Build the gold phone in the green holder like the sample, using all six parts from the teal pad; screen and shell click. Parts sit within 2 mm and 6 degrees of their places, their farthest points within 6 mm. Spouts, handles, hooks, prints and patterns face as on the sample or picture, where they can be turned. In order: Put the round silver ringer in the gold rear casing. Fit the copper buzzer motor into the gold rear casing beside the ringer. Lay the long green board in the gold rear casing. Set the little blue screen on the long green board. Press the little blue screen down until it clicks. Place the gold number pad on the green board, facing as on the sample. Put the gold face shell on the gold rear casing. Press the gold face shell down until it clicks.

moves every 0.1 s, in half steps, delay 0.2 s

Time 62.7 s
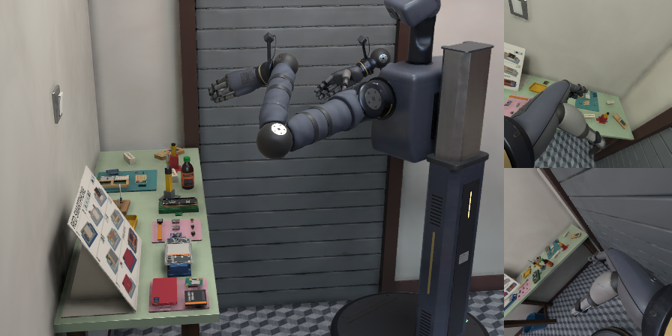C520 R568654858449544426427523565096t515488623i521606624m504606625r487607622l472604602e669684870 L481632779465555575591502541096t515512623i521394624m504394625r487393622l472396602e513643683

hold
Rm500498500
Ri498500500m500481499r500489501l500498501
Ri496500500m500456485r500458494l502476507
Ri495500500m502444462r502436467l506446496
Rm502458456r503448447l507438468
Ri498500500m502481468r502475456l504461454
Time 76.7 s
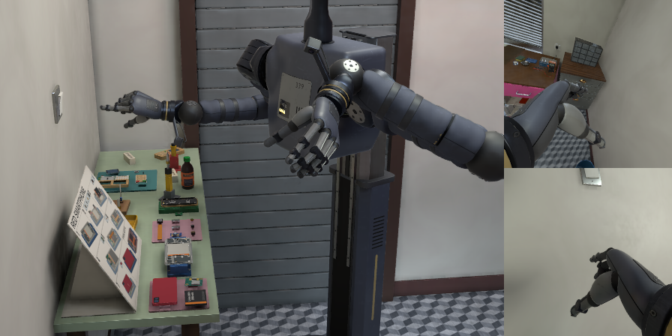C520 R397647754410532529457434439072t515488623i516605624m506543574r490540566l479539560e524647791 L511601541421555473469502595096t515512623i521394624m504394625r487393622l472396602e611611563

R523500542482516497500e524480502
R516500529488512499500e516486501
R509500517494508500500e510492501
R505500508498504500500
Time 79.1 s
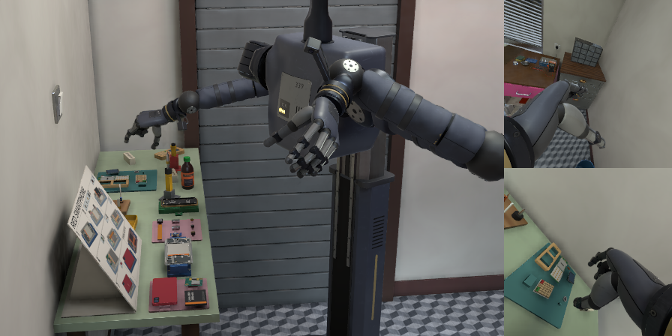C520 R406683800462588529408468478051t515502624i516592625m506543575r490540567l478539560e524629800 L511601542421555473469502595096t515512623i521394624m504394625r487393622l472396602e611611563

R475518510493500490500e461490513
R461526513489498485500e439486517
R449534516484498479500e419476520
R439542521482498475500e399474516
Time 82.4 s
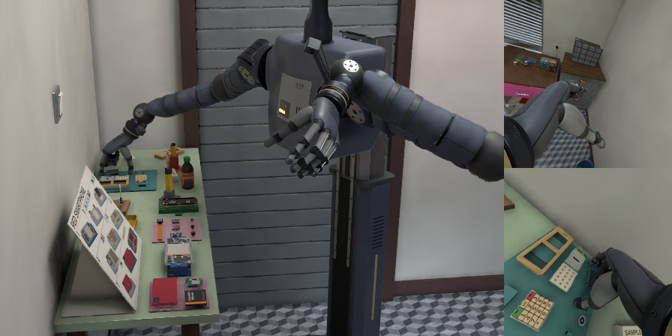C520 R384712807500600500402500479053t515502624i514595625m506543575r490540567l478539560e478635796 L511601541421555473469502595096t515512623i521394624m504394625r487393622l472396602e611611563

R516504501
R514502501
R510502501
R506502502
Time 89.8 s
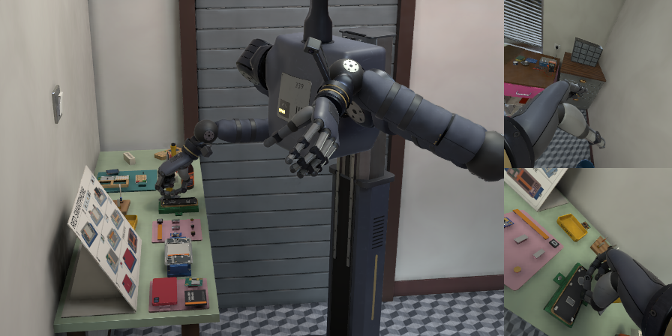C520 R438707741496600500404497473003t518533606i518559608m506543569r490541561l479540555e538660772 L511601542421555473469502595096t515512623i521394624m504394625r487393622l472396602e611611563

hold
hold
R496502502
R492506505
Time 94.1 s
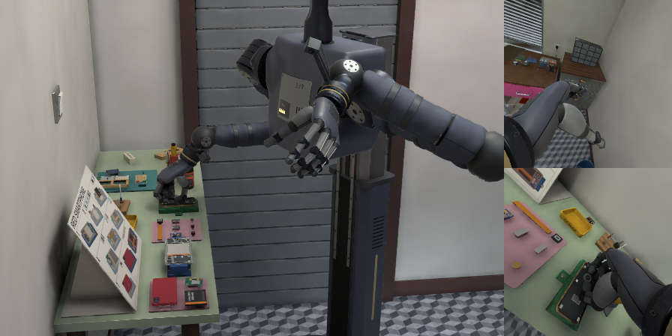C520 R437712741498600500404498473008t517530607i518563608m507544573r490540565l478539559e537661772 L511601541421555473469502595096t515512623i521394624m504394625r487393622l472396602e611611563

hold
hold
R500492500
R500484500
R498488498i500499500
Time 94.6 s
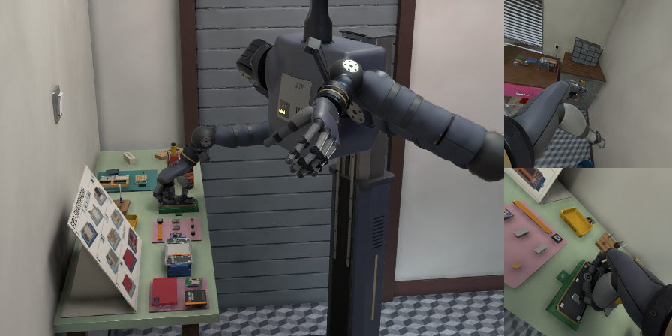C520 R437712741498600500404498473009t517530607i518565608m507544574r490540566l478539560e537661772 L511601541421555473469502595096t515512623i521394624m504394625r487393622l472396602e611611563

R494498496
R494506496
R498512498
R500510500
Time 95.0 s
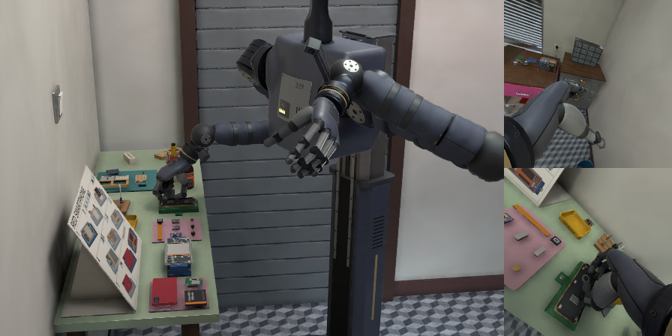C520 R436710741498600500404498473009t517530607i518564608m507544574r490540566l478539560e536661773 L511601541421555473469502595096t515512623i521394624m504394625r487393622l472396602e611611563

R500506500
hold
hold
R500502500t500504500i500496500
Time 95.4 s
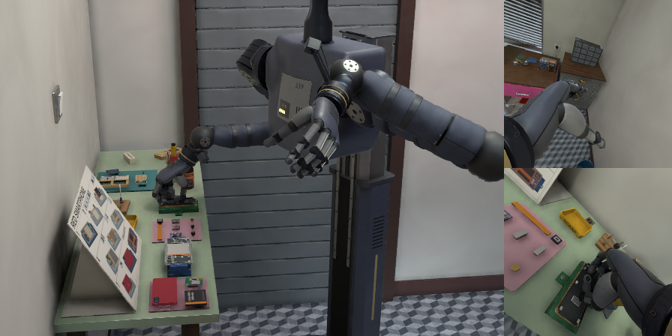C520 R436712741498600500404498473009t517530607i518564608m507544574r490540566l478539560e536662772 L511601541421555473469502595096t515512623i521394624m504394625r487393622l472396602e611611563

Rt500505500i500495500
hold
Rt501499499i501495500
Rt501500499i501498499m500500499r500500499
Rm500500497r500500498l501500498
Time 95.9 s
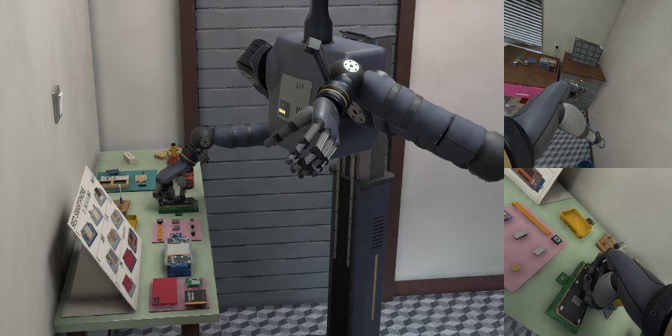C520 R436712741498600500404498473005t517532607i518561608m507544574r490540566l478539560e536662772 L511601541421555473469502595096t515512623i521394624m504394625r487393622l472396602e611611563

R502502500t500503499i500498499r500500497
R502500500i500498499m500500497l501500497
R500496500m500500498r500501498
R500492500m500500498r500501498
R500490500l500501499
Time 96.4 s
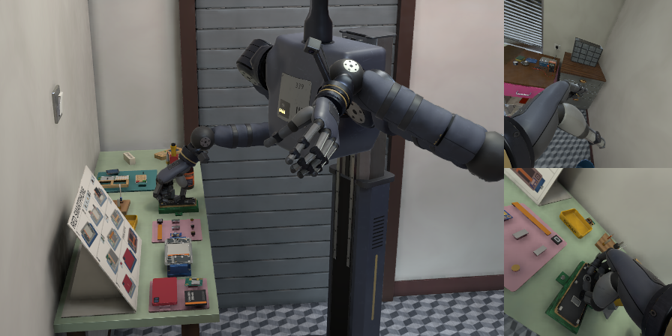C520 R436712741498600500404498473005t518532607i518561608m507544571r490540564l479539557e536662772 L511601541421555473469502595096t515512623i521394624m504394625r487393622l472396602e611611563

R504492502i500498499
R506494502i500499500
Rt500504501i501496501m500500505r500499504l500499504
hold
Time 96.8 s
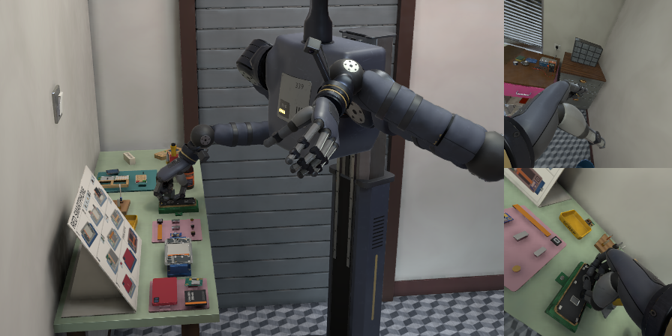C520 R437710741498600500404498473002t518534606i518558607m507544569r490541562l479540556e536661772 L511601541421555473469502595096t515512623i521394624m504394625r487393622l472396602e611611563

R500500502t500504500i501496500
Rt500503500i500495500
hold
Rt500503500
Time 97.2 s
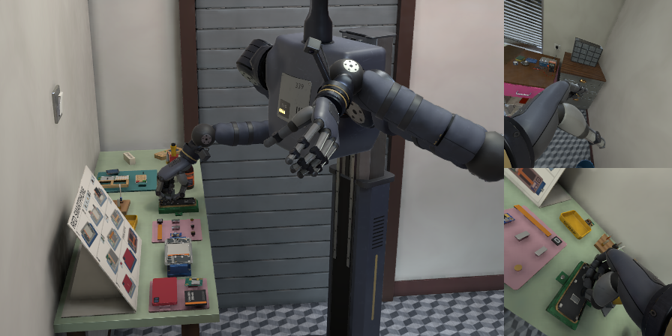C520 R437710741498600500404498473000t518537607i519555608m507544574r490540565l479539559e537661773 L511601541421555473469502595096t515512623i521394624m504394625r487393622l472396602e611611563

Rt500504500
Rt500504499
R500498500t500501499i500502499
R500494500t500495500i499506499
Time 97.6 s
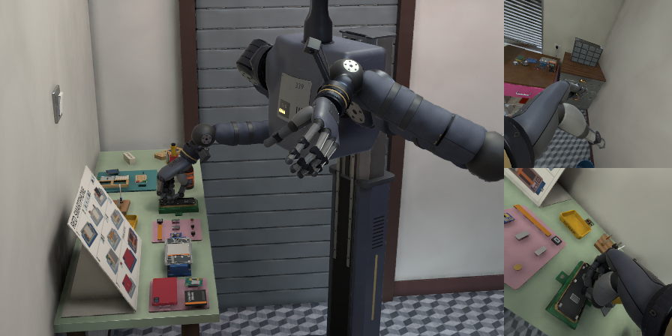C520 R437710741498600500404498473000t518540607i519552609m507544574r490540566l479539560e537661773 L511601541421555473469502595096t515512623i521394624m504394625r487393622l472396602e611611563

R500492500t500491500i499510499
R500494500t500491501
R500496500t500495500
Rt500498499
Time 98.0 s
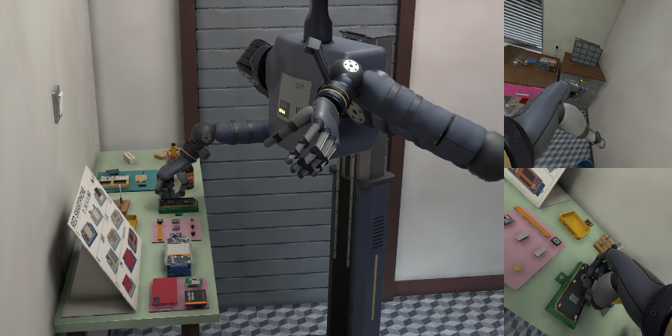C520 R437708741498600500404498473002t518535607i518559608m507544574r490540566l479539560e537660773 L511601541421555473469502595096t515512623i521394624m504394625r487393622l472396602e611611563

hold
hold
R500484500t500503500i500498500
R498468500502500500500t500502499i500498499m500500499r500500499l500500499
R492450503510498495500t500502500i500498500m499500500r500500501l501500500
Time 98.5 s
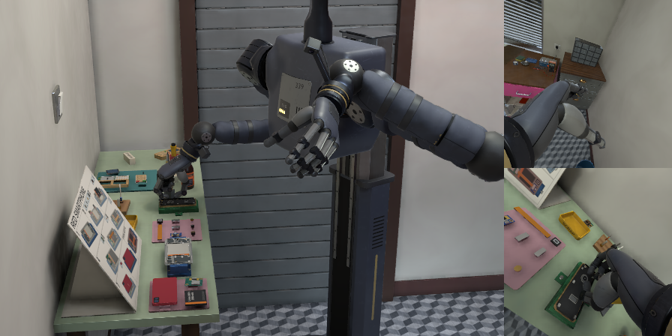C520 R437708741498600500404498473007t518531606i518562608m507544574r490540566l479539560e537660773 L511601541421555473469502595096t515512623i521394624m504394625r487393622l472396602e611611563

R482436505516498493500i500498499m499500499r500500499l500500499
R461432517514500493500i500499501m500500501r500500501l500500501
R442436530510500495500i500499500m500500499r500500499l500500499
R427454546506502496500t500499500i500501500m500500501r500500501l500500501
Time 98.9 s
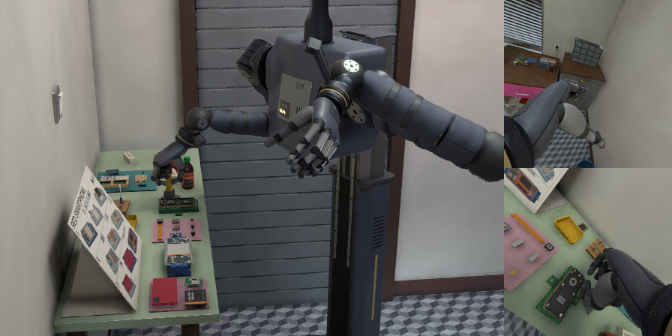C520 R434696742501600508404503472003t518534606i518560607m506544574r490540565l479539559e531660777 L511601541421555473469502595096t515512623i521394624m504394625r487393622l472396602e611611563

R420474556502504498500t500501500i500499500
R421490564500506500500t500501500i500500501
R423502570498506502500t500501500i500499500
R428512576496504502500
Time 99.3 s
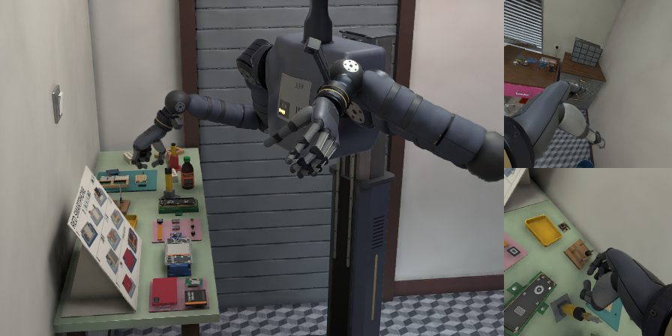C520 R418687753504599511404507475003t518534606i518560608m506543574r490540566l478539560e512658785 L511601541421555473469502595096t515512623i521394624m504394625r487393622l472396602e611611563

R432520579496504504500
R438524581496504504500
R440524583494504504500
R442526585496504504500
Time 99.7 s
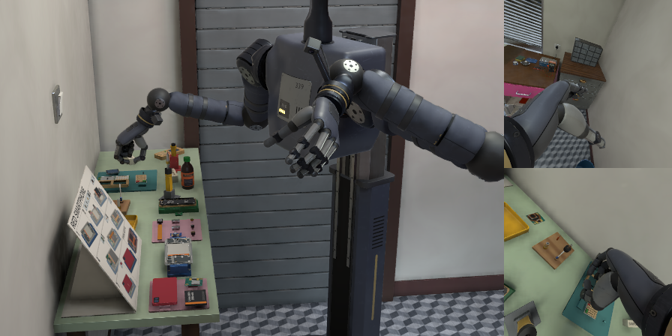C520 R402690770503600508403505478002t518534606i518560608m506543574r490540566l478539560e502656787 L511601541421555473469502595096t515512623i521394624m504394625r487393622l472396602e611611563

R444530584496504504500
R446534582496502504500
R448538580496502502500
R455540570498502502500
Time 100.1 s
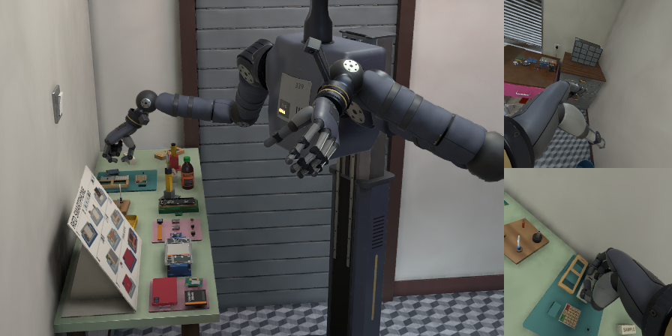C520 R389696788501600504402502480002t518534606i518560608m506543574r490540566l478539560e492654788 L511601541421555473469502595096t515512623i521394624m504394625r487393622l472396602e611611563

R462542559498502504500
R473546542498502504500
R484544527498502502500
R491536515
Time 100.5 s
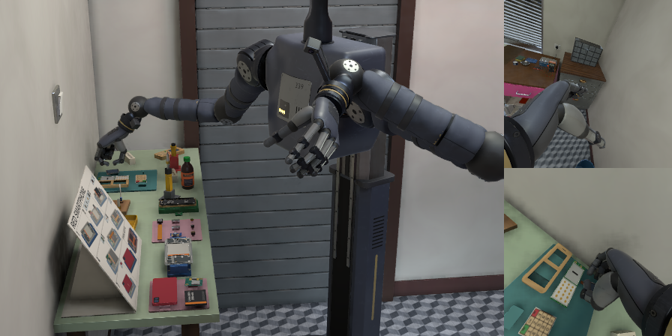C520 R380705803499600501402499482002t518534606i518560608m506543574r490540566l478539560e480651787 L511601542421555473469502595096t515512623i521394624m504394625r487393622l472396602e611611563

R496526506
R500514502
hold
R500500498
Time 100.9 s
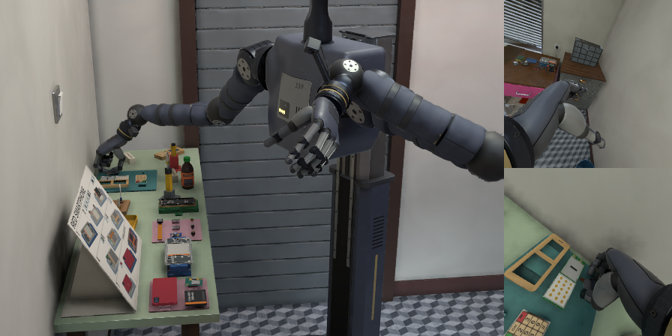C520 R378712806499600500402499482002t518534606i518560608m506543574r490540566l478539560e474652784 L511601541421555473469502595096t515512623i521394624m504394625r487393622l472396602e611611563

hold
R500502500
R500512500500502500500
R498522500500504500500
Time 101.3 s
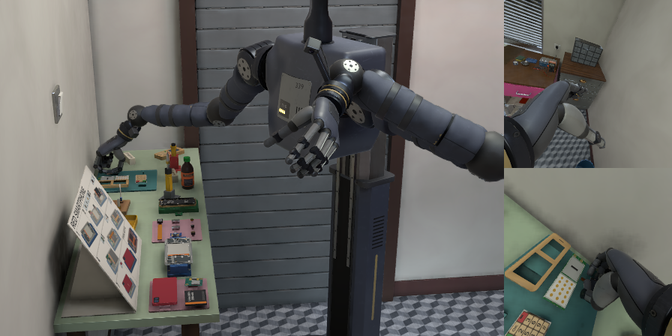C520 R378713805499600500402499482002t518534606i518560608m506543574r490540566l478539560e474652783 L511601541421555473469502595096t515512623i521394624m504394625r487393622l472396602e611611563

R498520500
R500512500
R500506500
hold
